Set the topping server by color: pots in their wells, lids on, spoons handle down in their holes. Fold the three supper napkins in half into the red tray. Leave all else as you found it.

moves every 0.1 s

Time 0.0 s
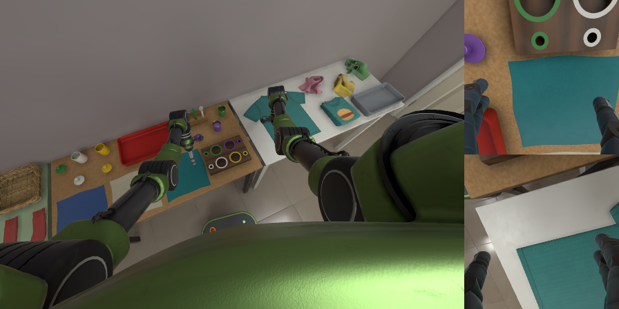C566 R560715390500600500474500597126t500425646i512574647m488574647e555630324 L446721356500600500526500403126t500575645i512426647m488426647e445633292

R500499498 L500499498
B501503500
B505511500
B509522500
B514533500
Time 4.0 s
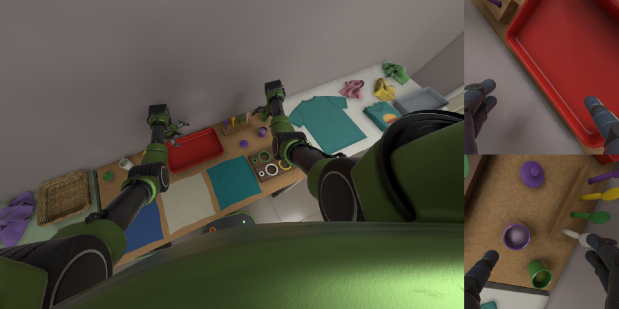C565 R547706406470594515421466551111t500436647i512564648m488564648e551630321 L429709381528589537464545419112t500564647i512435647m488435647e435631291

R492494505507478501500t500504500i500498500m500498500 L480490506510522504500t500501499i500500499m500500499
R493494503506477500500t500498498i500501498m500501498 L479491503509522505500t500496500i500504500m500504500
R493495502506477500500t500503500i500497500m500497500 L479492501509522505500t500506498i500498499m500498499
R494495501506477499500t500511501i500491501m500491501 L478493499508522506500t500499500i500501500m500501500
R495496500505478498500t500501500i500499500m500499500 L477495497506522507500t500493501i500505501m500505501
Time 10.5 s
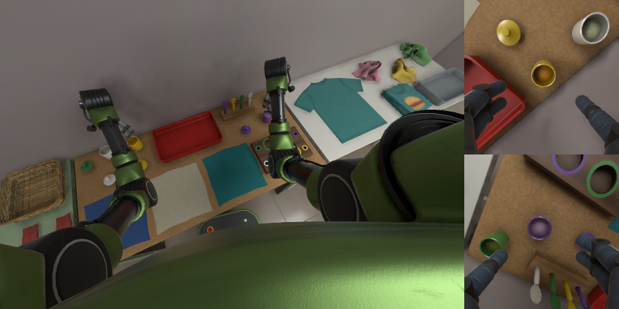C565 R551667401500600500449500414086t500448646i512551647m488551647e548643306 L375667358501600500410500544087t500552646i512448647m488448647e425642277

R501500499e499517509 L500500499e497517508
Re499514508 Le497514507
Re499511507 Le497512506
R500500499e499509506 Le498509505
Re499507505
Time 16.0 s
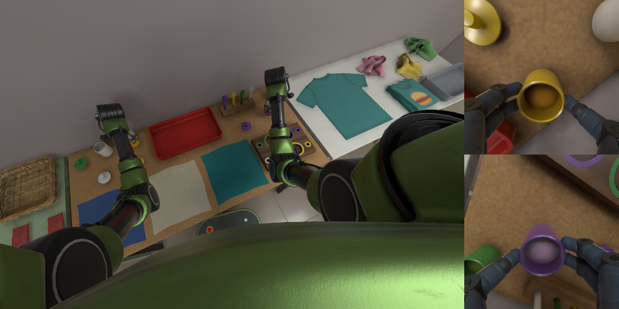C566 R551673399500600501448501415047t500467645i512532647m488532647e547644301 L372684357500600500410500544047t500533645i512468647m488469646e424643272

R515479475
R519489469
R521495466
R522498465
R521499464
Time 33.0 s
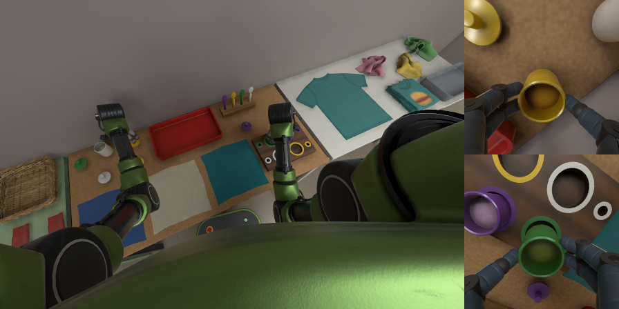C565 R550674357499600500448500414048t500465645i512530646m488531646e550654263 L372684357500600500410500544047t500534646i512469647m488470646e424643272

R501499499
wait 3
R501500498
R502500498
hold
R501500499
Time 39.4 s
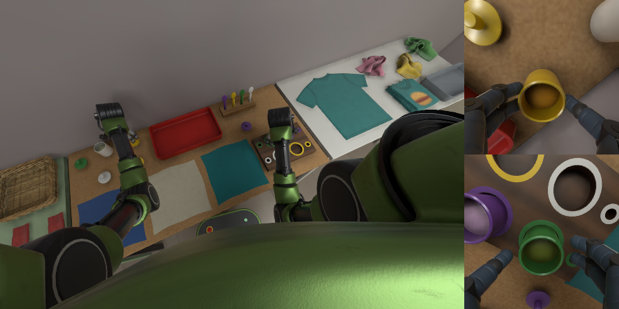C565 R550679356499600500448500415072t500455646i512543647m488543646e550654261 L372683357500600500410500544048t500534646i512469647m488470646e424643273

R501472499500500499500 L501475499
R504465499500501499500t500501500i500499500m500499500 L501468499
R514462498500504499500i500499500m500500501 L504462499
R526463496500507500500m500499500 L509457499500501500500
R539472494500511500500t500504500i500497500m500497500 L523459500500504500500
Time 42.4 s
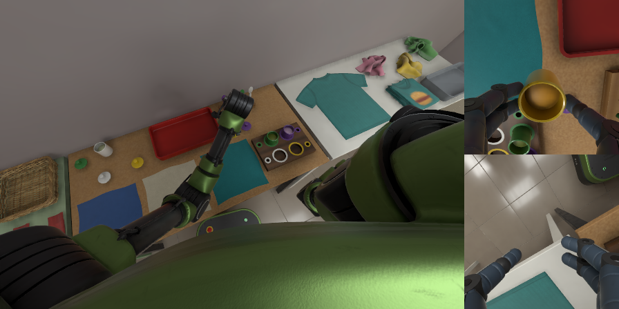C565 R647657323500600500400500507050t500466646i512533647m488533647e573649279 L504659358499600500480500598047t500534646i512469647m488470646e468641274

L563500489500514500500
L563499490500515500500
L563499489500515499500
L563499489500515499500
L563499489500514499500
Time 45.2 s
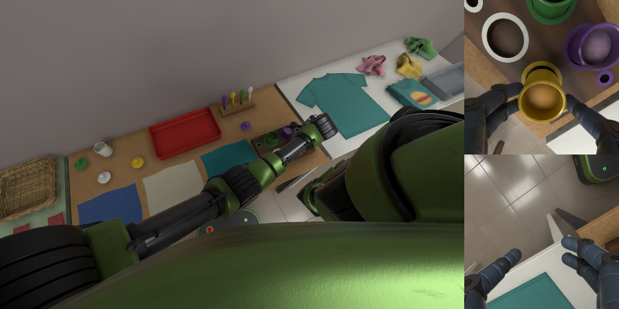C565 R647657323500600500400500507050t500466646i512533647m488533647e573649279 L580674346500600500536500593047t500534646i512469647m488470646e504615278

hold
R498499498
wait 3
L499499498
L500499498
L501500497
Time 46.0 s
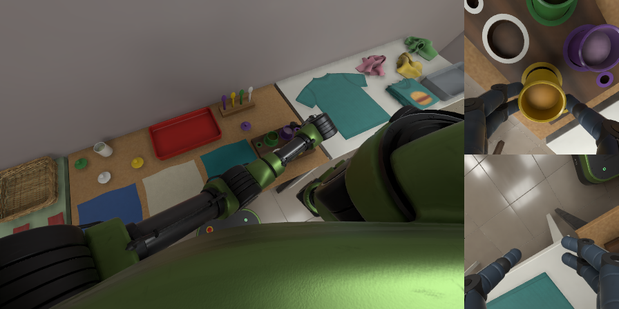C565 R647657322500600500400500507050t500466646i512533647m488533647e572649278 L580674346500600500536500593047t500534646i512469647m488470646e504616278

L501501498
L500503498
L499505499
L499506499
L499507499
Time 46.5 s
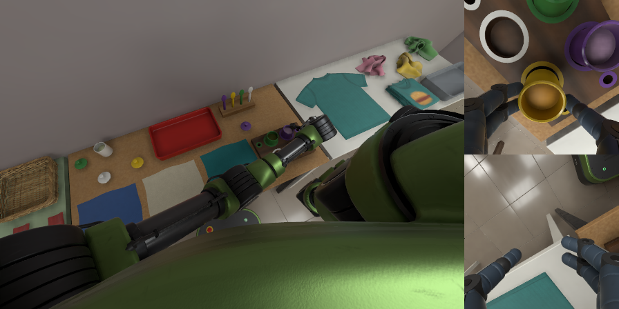C565 R647657322500600500400500507050t500466646i512533647m488533647e572649279 L580676346500600500536500593047t500534646i512469647m488470646e504615278

L499506499
L499507499
L499507498
L499506498
L500503498
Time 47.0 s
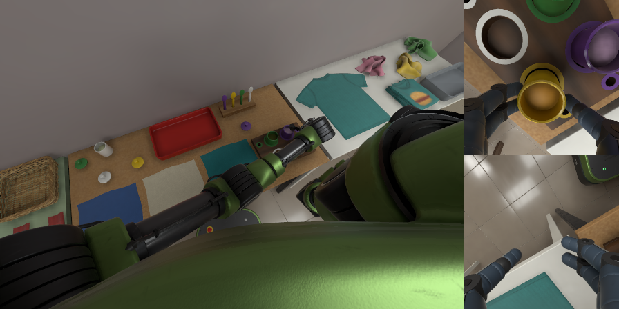C565 R647657323500600500400500507050t500466646i512533647m488533647e573649279 L580678347500600501536500593047t500533646i512469647m488469646e505615279

L500501499
hold
hold
L499501498
L499500498
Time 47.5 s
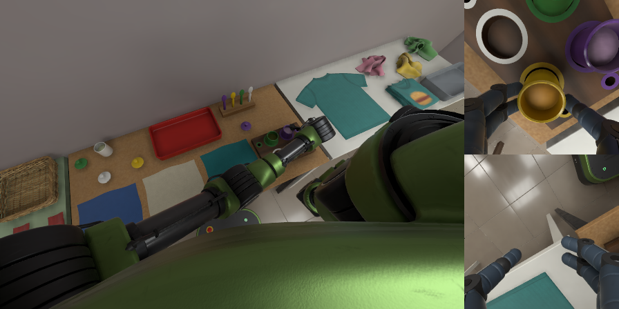C565 R647657323500600500400500507050t500466646i512533647m488533647e573649279 L580678347500600500536500593047t500534646i512469647m488469646e505615279

hold
hold
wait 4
L499500498
L498500498
hold
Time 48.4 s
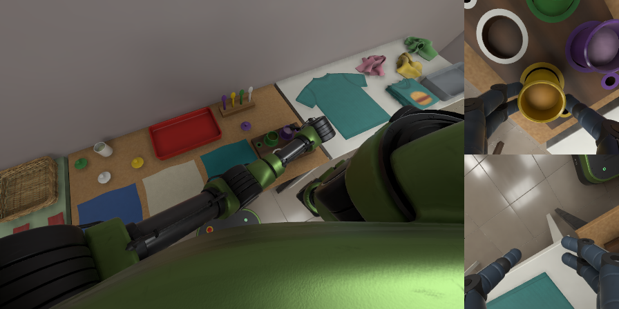C565 R647657322500600500400500507050t500466646i512533647m488533647e573649279 L580678346500600500536500593047t500534646i512469647m488470646e504615278

L498501498
L498502498
L499503498
hold
hold
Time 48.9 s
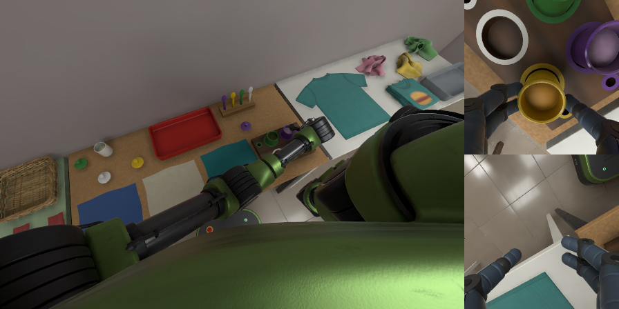C565 R647657322500600500400500507050t500466646i512533647m488533647e573649279 L580678346500600501536500593047t500534646i512469647m488470646e504616278

L499502499
L499501499
L499500499
hold
L499500498
hold
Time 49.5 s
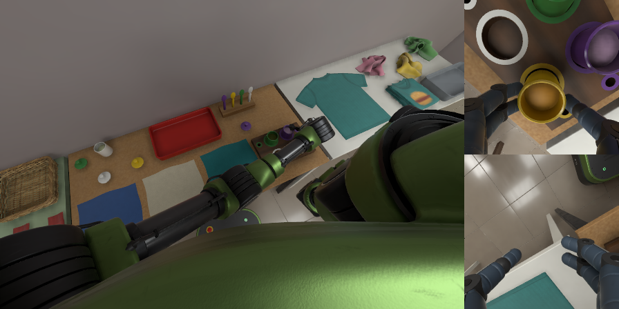C565 R647657323500600500400500507050t500466646i512533647m488533647e573649279 L580678346500600500536500593047t500534646i512469647m488470646e504616278

L499500498
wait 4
L499499498
hold
hold
L499497499
L499496499
L499496499500500501500
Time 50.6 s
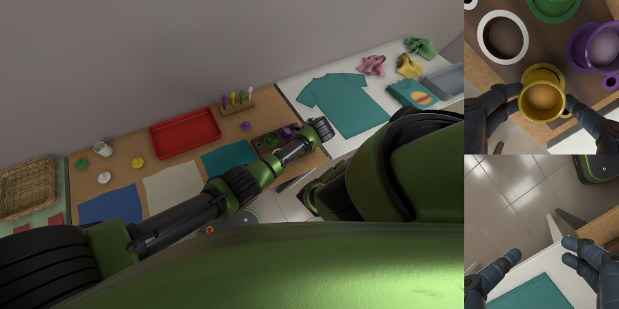C565 R647657322500600500400500507050t500466646i512533647m488533647e572649279 L580678346500600500536500593047t500534646i512469647m488470646e504616278

L500496499501500502500
hold
hold
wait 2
L499499499
L499500499
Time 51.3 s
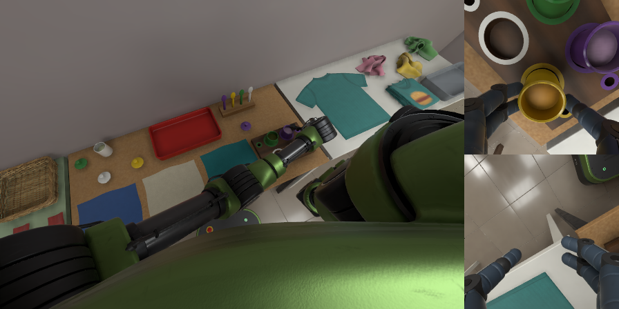C565 R647657322500600500400500507050t500466646i512533647m488533647e572649279 L580677346498600501536500593047t500534646i512469647m488470646e505615278

L499502499
L499503499
L499504499
L499505499
L498505499
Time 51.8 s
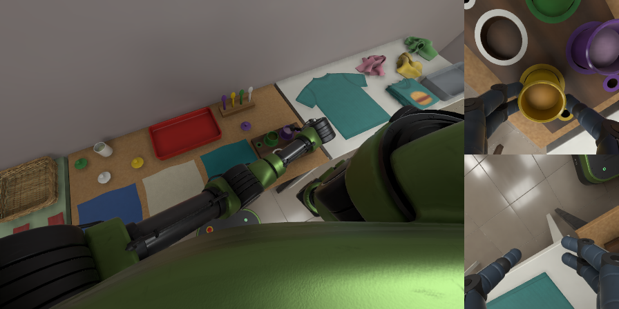C565 R647657322500600500400500507050t500466646i512533647m488533647e572649279 L580679346498600501536500593047t500534646i512469647m488470646e505614278

L498504499
L499503499
L499502498
L499502498
hold
L499501498
hold
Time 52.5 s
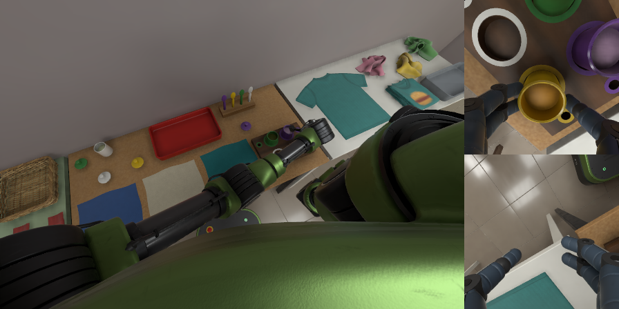C565 R647657323500600500400500507050t500466646i512533647m488533647e573649279 L580680347498600501536500593047t500534646i512469647m488470646e505614279

hold
L499500498
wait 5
L499498499
hold
hold
hold
L499499499t500490498i500508498m500507498
Lt500498500i500501500m500501500
Lt500501500i500499500m500499500
Lt500503500i500498500m500498500
Lt500504500i500497500m500497500
Lt500506500i500493500m500493500
Lt500508500i500490500m500490500
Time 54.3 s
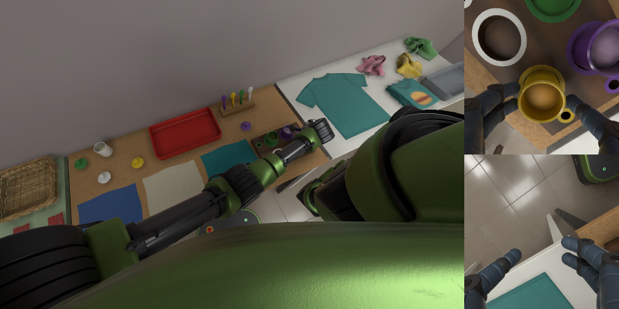C565 R647657322500600500400500507050t500466646i512533647m488533647e572649279 L580680346498600501536500593056t500539646i512465647m488466646e505614279

L499499498t500506500
hold
hold
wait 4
L499497499
L499494498
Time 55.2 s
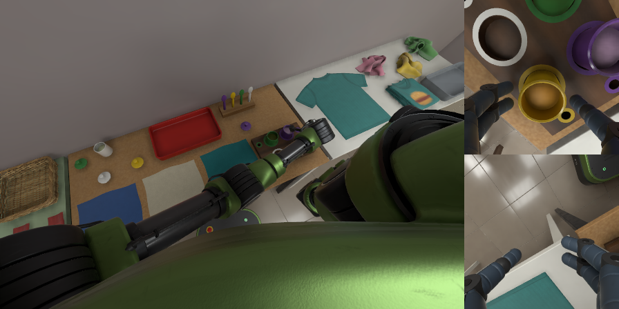C565 R647657322500600500400500507050t500466646i512533647m488533647e572649279 L580680346498600501536500593070t500544646i512457647m488457646e505614278

L498488498500500499500
L498480498i500499500m500499500
L498471499
L496464500500499499500t500501500
L484462501499497499500i500499500m500499500
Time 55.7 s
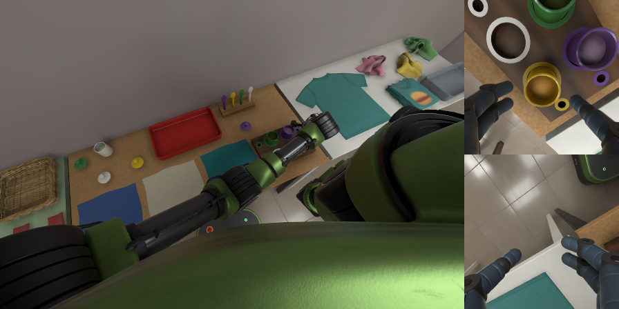C565 R647657322500600500400500507050t500466646i512533647m488533647e572649279 L580671346499600501536500593071t500544646i512457647m488457646e504616278

L469464502499494498500m500499500
L452474503499490499500
L440485505500488500500t500501500i500499500m500499500
L433494506500486501500
L430498507500485501500
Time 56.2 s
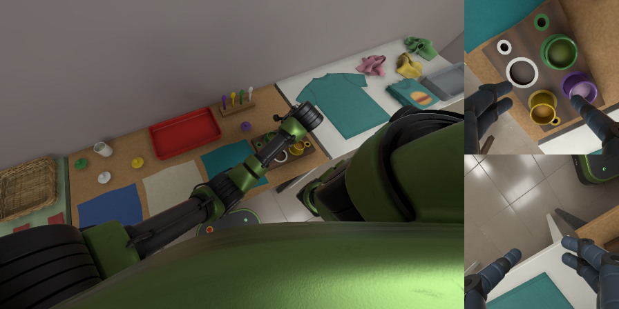C565 R647657322500600500400500507050t500466646i512533647m488533647e573649279 L558661349501600501521499598073t500546646i512456647m488456646e493627276

L430499506499485500500
L430500506499485500500t500501500i500499500m500499500
L430500507500485501500
L430500507500485501500
L430499507500485501500
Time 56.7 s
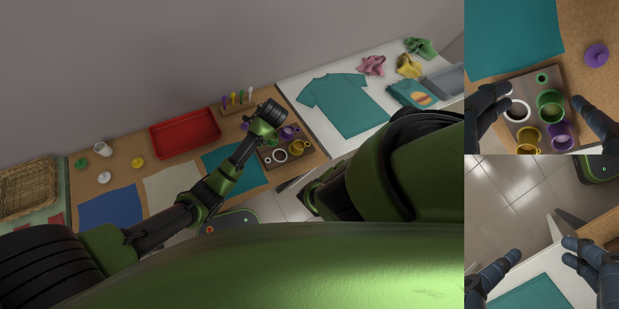C565 R647657322500600500400500507050t500466646i512533647m488533647e573649279 L528661352501600500499500600074t500546646i512455647m488455646e478638273

L430499506500485501500i500499500m500499500
L430499506500485501500
L431499506500485501500t500501500m500498500
L431499507500485500500i500499500m500499500
L431499507500485500500
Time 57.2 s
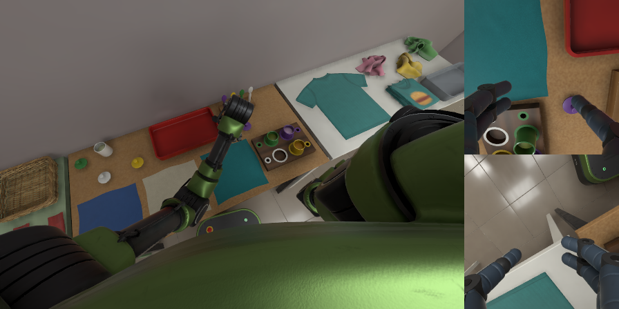C565 R647657322500600500400500507050t500466646i512533647m488533647e573649279 L499661355501600500477500597076t500547646i512454647m488454646e466643271

L430499506499485501500
L431499506499485501500t500501500i500499500m500499500
L431499505500485501500
L431499505500485501500
L430499502500485501500
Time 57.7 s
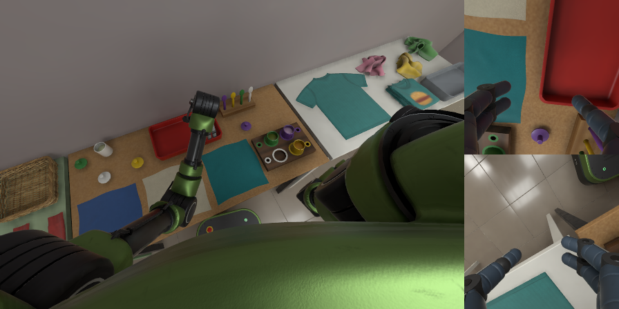C565 R647657322500600500400500507050t500466646i512533647m488533647e573649279 L470661358501600500456500590077t500548646i512454647m488454646e456646270

L430499499500486500500i500499500
L430499495500487500500
L431499493500487501500
L431500491500487501500
L432500491500487501500
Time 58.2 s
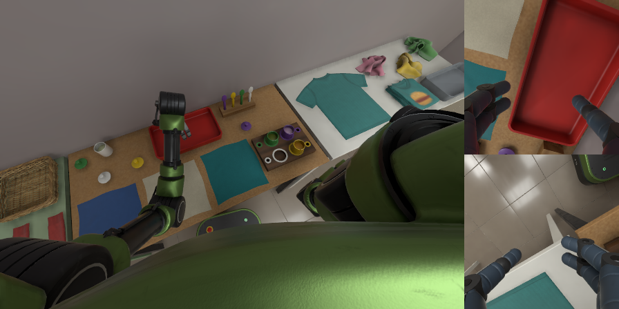C565 R647657322500600500400500507050t500466646i512533647m488533647e573649279 L440661356501600500439501579077t500548646i512453647m488453646e447647268

L431500491500487500500
L431499491500487501500
L431500490500487501500
L431500490500487501500t500501500m500499500
L431500491500487500500
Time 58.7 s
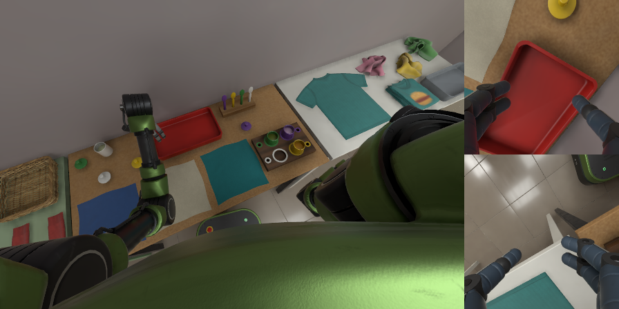C565 R647657322500600500400500507050t500466646i512533647m488533647e573649279 L411661353501600500425501566078t500548646i512453647m488453646e438647267

L431499491500487500500
L431499491500487501500
L431500490500487501500
L431500491501487501500
L431500490500487501500i500499500
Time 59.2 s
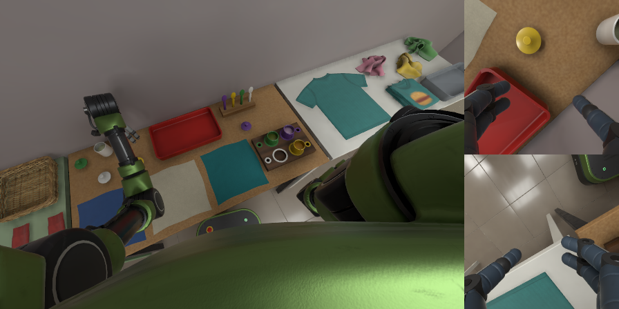C565 R647657322500600500400500507050t500466646i512533647m488533647e573649279 L382661350501600500414501550078t500548646i512453647m488453646e429645270

L431499491500487501500
L431499491500487501500
L434499491500488501500
L439501492501489501500
L447503493500490500500
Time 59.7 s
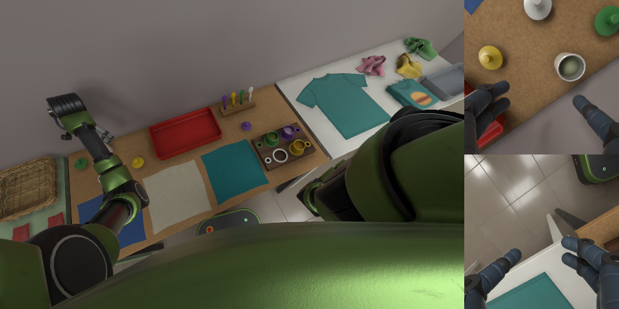C565 R647658321500600500400500507050t500466646i512533647m488533647e573650277 L356662345501600500407501536079t500548646i512452647m488453646e416640273

L456506495500492500500
L467510497500495501500
L477514499501497501500
L487514500
L493510500
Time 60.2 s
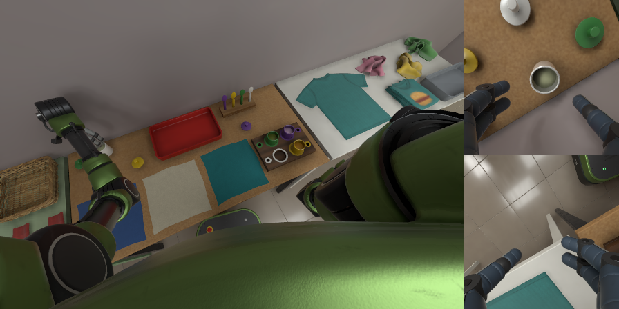C565 R647658321500600500400500507050t500466646i512533647m488533647e573650277 L342667344501600500404501528079t500548646i512452647m488453646e409637274

L497505500
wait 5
L500500499
L501500499
hold
hold
hold
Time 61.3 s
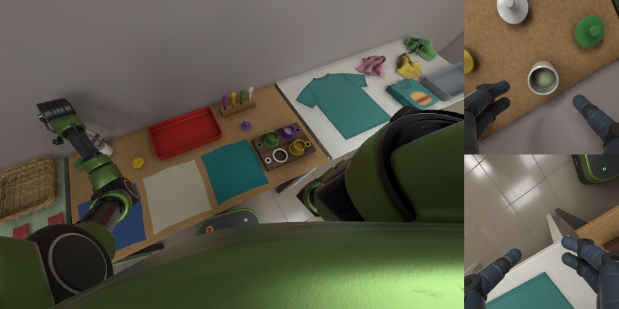C565 R647658321500600500400500507050t500466646i512533647m488533647e573650277 L341668344500600500404500528079t500548646i512452647m488453646e409637274

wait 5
L499503499
L499507498m500501500
L498514497i500501500m500500501
L497518497m500501500
L497522497t500497500i500503500m500504500
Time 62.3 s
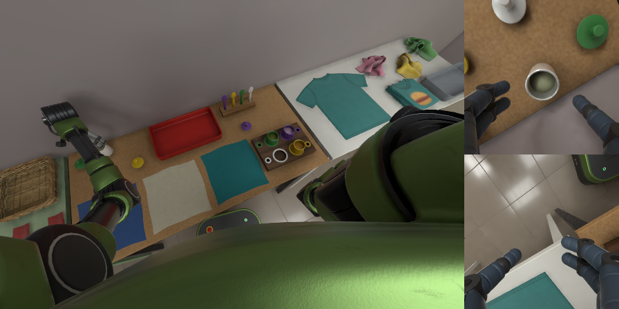C565 R647658321500600500400500507050t500466646i512533647m488533647e573650277 L341672344500600500404500528079t500548646i512453647m488453647e410638273

L498523498500500501500t500499500i500501500m500501500
L499523498t500496500i500503500m500503500
L500522498t500500499i500499500m500499500
L500519499500500500500i500499500m500499500
L500515499t500502500i500499500
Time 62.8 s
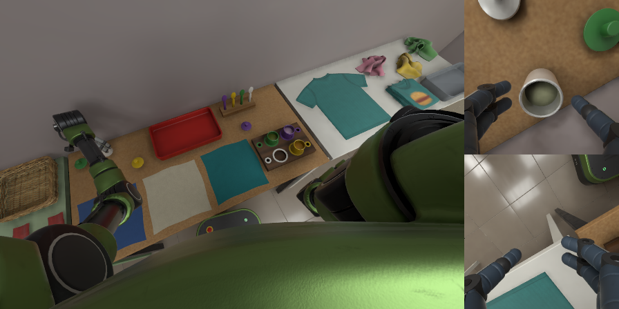C565 R647658321500600500400500507050t500466646i512533647m488533647e573650277 L340682344500600500404500528075t500547645i512454647m488455647e411639272

L500508499t500501500
hold
hold
Lt500496500i500504500m500504500
Lt500495500i500505500m500505500
Lt500495500
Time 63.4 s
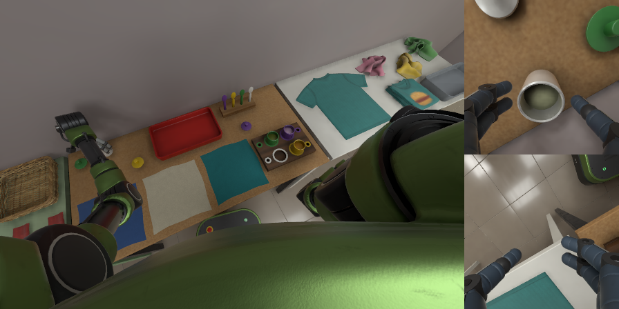C565 R647658321500600500400500507050t500466646i512533647m488533647e573650277 L340684344500600500404500528071t500545645i512456647m488457647e411639272

Lt500495500i500505500m500505500
Lt500495500i500505500m500505500
Lt500495500i500505500m500505500
Lt500495500i500505500m500505500
Lt500495500i500505500m500505500
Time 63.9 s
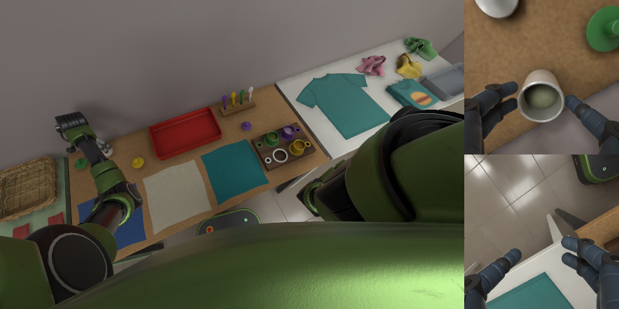C565 R647658321500600500400500507050t500466646i512533647m488533647e573650277 L340684344500600500404500528057t500538645i512463647m488463647e411639272

Lt500495500i500505500m500505500
Lt500495500i500505500m500505500
Lt500500501i500505500m500501500
Lt500501500i500505500
Lt500496499i500503499m500503499
Lt500488497i500507498m500509498
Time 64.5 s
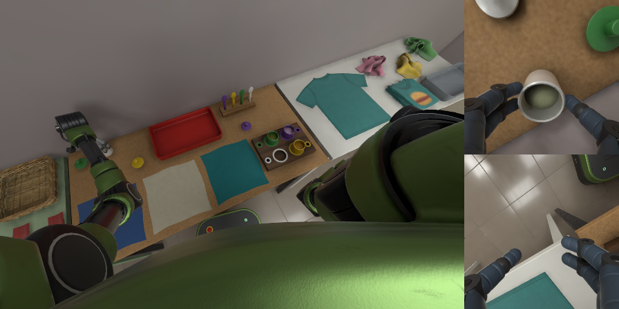C565 R647658321500600500400500507050t500466646i512533647m488533647e573650277 L340684344500600500404500528051t500535646i512469647m488467647e411639272

Lt500481495i500511497m500513497
Lt500481495i500513497m500514497
Lm500515497
hold
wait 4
L500497499
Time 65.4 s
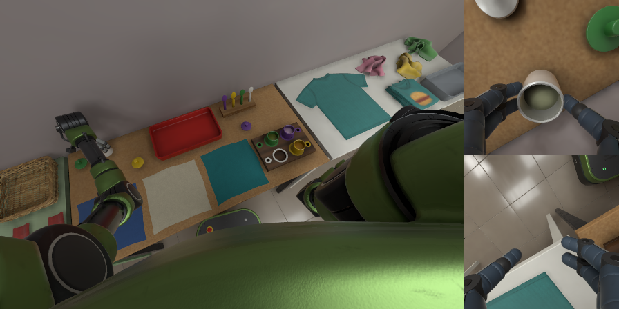C565 R647658321500600500400500507050t500466646i512533647m488533647e573650277 L340684344500600500404500528047t500532645i512469646m488467646e411639272

L500493499
L500488499
L500482499
L500475499
L500469500
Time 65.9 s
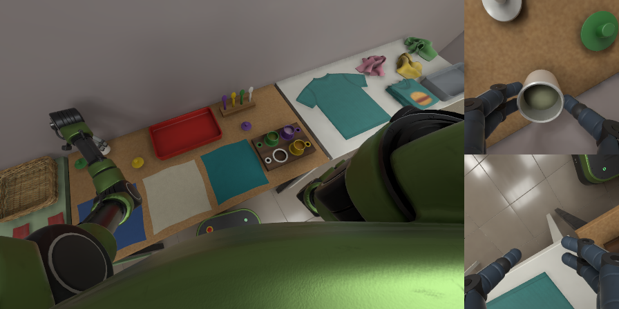C565 R647658321500600500400500507050t500466646i512533647m488533647e573650277 L340679344500600500404500528047t500532645i512469646m488467646e410639272

L503463500
L508458500500502500500
L522460500500505500500
L536467501500508500500
L551479503500510500500
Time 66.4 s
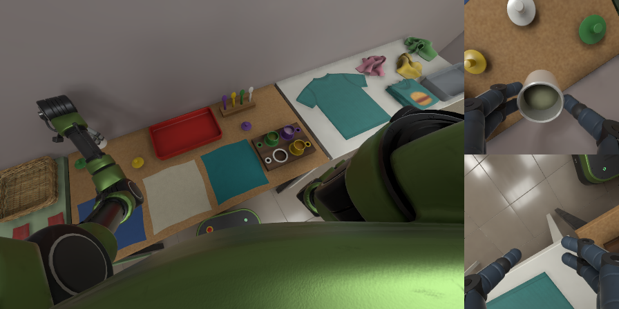C565 R647658321500600500400500507050t500466646i512533647m488533647e573650277 L348662344499600500406499534047t500532645i512469646m488467646e412638273

L559488504500512500500
L564495504499513500500
L565498503500514499500
L564498503500514499500
L564499503500514499500
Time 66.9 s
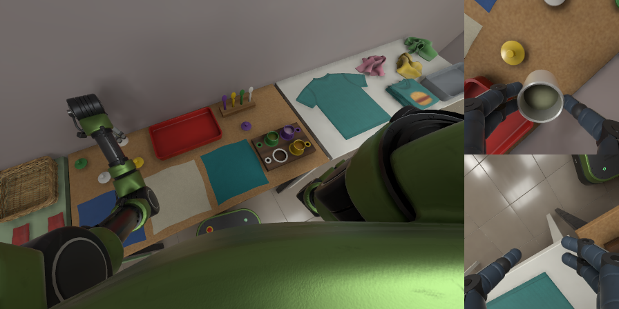C565 R646658321500600500400500507050t500466646i512533647m488533647e573650277 L372661346499600500413499550047t500532645i512469646m488467646e423644269

L564498504500514499500
L565499503500514499500
L565498503500514500500
L564499503500514500500
L564499503500514499500
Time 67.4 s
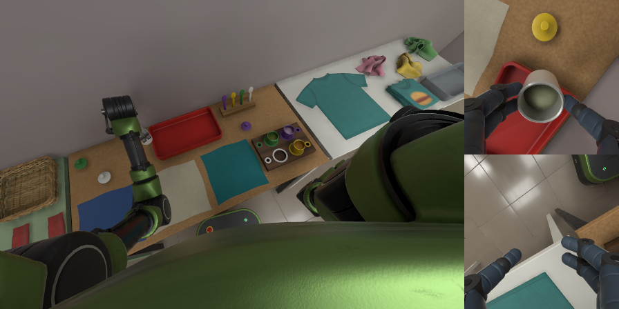C565 R647657322500600500400500507050t500466646i512533647m488533647e573649279 L404660350499600500427499568047t500532645i512469646m488467646e435647266

L564499504500513499500
L564498504500513499500
L564498504500514499500
L564498503500514499500
L564499503500514499500
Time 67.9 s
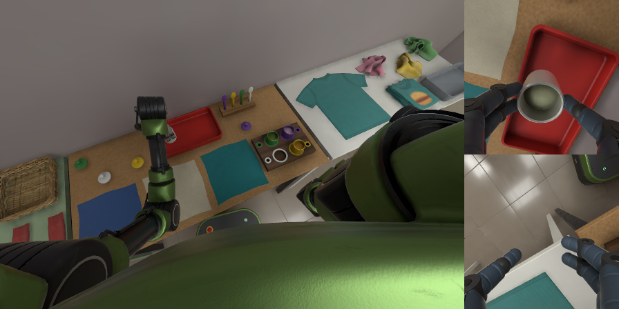C565 R647657322500600500400500507050t500466646i512533647m488533647e573649279 L431659352499600500442499581047t500532645i512469646m488467646e442649264

L564498503500514499500
L564498503500514499500
L564498501500514500500
L564499499500514500500
L564499496500514499500
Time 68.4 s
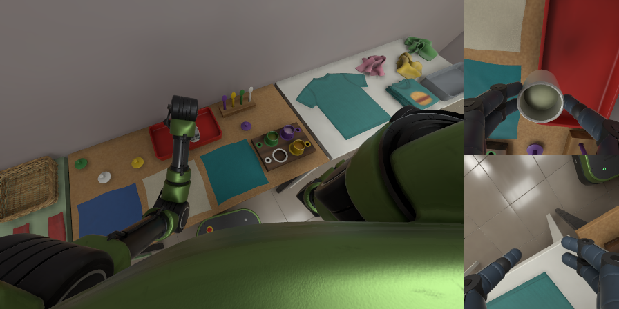C565 R647657322500600500400500507050t500466646i512533647m488533647e573649279 L459659353499600500460499592047t500532645i512469646m488467646e450648264

L564499493500515499500
L563499491500515499500
L563500489500515499500
L563500488500515499500
L563500488500515499500
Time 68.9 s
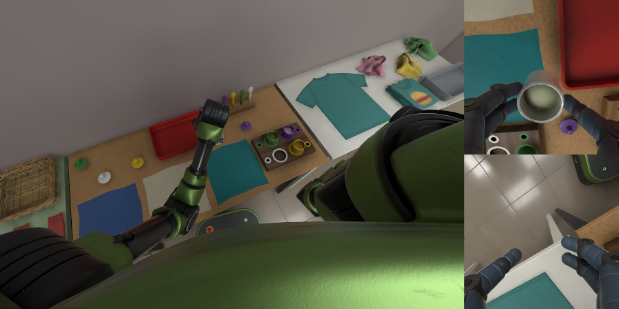C565 R647657322500600500400500507050t500466646i512533647m488533647e573649279 L486659349499600500481500598047t500532645i512469646m488467646e457647264

L563499488500515499500
L563499489500515499500
L564499488500515499500
L564499489500515500500
L563499488500515500500
